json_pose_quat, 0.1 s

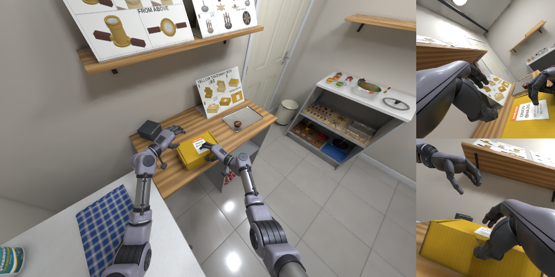R 694 22 86, 31 73 -61, 60 34 72, 55, tips 16 12 124, 24 82 125, 5 81 125, -11 40 66, -27 37 60. L 703 146 211, 62 -41 -67, -56 37 -74, 59, tips 15 -10 125, 24 -83 125, 5 -84 125, -14 -84 122, -36 -84 110. Base. Head 0 50. Camera 237 0 766, 64 0 -77, 0 -100 0
{"right": {"position": [0.694, 0.022, 0.086], "rotation": [0.005, -0.363, -0.820, -0.443], "gripper": 0.055, "thumb": [0.016, 0.012, 0.124], "index": [0.024, 0.082, 0.125], "middle": [0.005, 0.081, 0.125], "ring": [-0.011, 0.040, 0.066], "little": [-0.027, 0.037, 0.060]}, "left": {"position": [0.703, 0.146, 0.211], "rotation": [0.191, -0.432, 0.806, -0.358], "gripper": 0.059, "thumb": [0.015, -0.010, 0.125], "index": [0.024, -0.083, 0.125], "middle": [0.005, -0.084, 0.125], "ring": [-0.014, -0.084, 0.122], "little": [-0.036, -0.084, 0.110]}, "base": [0.000, 0.000, 0.000], "head": [0.002, 0.873]}

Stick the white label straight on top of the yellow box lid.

{"right": {"rotation": [0.012, -0.369, -0.824, -0.431], "thumb": [0.015, 0.012, 0.124], "index": [0.024, 0.081, 0.125], "ring": [-0.012, 0.040, 0.066], "little": [-0.027, 0.037, 0.059]}, "left": {"rotation": [0.191, -0.432, 0.805, -0.358], "gripper": 0.060, "thumb": [0.015, -0.009, 0.125]}}
